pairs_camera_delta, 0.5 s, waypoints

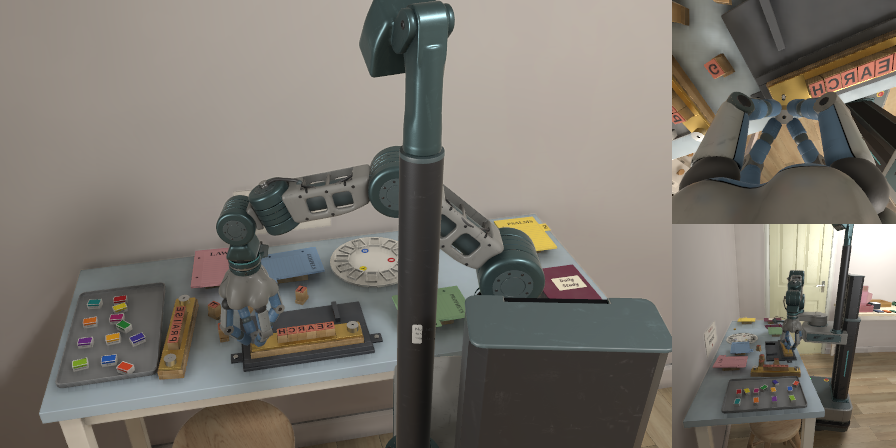R -160 216 1295, 4 85 52, 54 42 -73, 18, tips 0 -18 156, 19 0 156, 0 19 157, -18 0 157. Base. Camera 920, -4 -86 -52

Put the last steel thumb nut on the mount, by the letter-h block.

position x=+2 y=-5 z=+9 rotation rx=+0.0 ry=+0.1 rz=+0.2 grip=-15 thumb thumb_x=+0 thumb_y=+7 thumb_z=-4 index index_x=-12 index_y=+0 index_z=-6 middle middle_x=+0 middle_y=-13 middle_z=-6 ring ring_x=+13 ring_y=+0 ring_z=-6 | base forward=+0 left=+0 turn_left=+0.0
